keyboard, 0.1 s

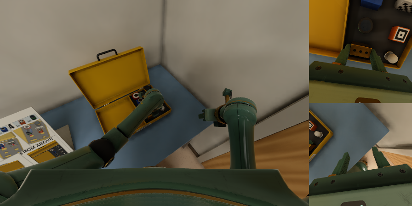R 254 492 256, 0 91 42, 100 0 0, 61. L -24 624 340, -11 98 16, 84 0 54, 51. Base. Head 0 56. Camera 676, 0 83 56, 100 0 0

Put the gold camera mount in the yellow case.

L> f1 s1 x10
